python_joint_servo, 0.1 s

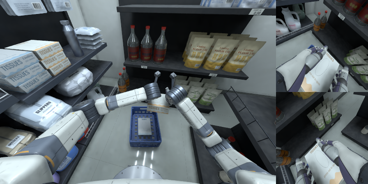R joints 28 27 -31 120 15 -99 130, 567 -153 610, 52 56 -65, 32 -83 -46, 30, tips 69 87 87, 32 128 112, 6 138 116, -21 130 112, -46 109 97. L joints 62 6 -74 93 29 -85 149, 570 -141 609, 27 -71 -65, -61 -65 45, 30, tips 68 -88 86, 32 -128 110, 6 -138 116, -21 -130 111, -46 -109 96. Torso joints 369. Base. Head 0 45. Camera 132 0 1083, 71 0 -71, 0 -100 0
right.servo_j([0.494, 0.472, -0.540, 2.089, 0.269, -1.721, 2.269])
right.gripper.move(0.030)
right.move_thumb(0.069, 0.087, 0.087)
right.move_index(0.032, 0.128, 0.112)
right.move_middle(0.006, 0.138, 0.116)
right.move_ring(-0.021, 0.130, 0.112)
right.move_little(-0.046, 0.109, 0.097)
left.servo_j([1.076, 0.097, -1.291, 1.627, 0.499, -1.490, 2.593])
left.gripper.move(0.030)
left.move_thumb(0.068, -0.088, 0.086)
left.move_index(0.032, -0.128, 0.110)
left.move_middle(0.006, -0.138, 0.116)
left.move_ring(-0.021, -0.130, 0.111)
left.move_little(-0.046, -0.109, 0.096)
torso.move(0.369)
base.move(0.000, 0.000, 0.000)
head.move(0.000, 0.785)

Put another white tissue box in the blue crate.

right.servo_j([0.497, 0.459, -0.538, 2.093, 0.273, -1.719, 2.286])
right.move_thumb(0.069, 0.088, 0.086)
right.move_index(0.033, 0.131, 0.109)
right.move_middle(0.006, 0.138, 0.117)
right.move_ring(-0.021, 0.128, 0.112)
right.move_little(-0.042, 0.096, 0.104)
left.servo_j([1.072, 0.086, -1.282, 1.629, 0.500, -1.484, 2.609])
left.move_thumb(0.067, -0.088, 0.086)
left.move_index(0.032, -0.129, 0.110)
left.move_middle(0.006, -0.137, 0.117)
left.move_ring(-0.020, -0.129, 0.112)
left.move_little(-0.042, -0.095, 0.104)
torso.move(0.343)
head.move(0.002, 0.786)
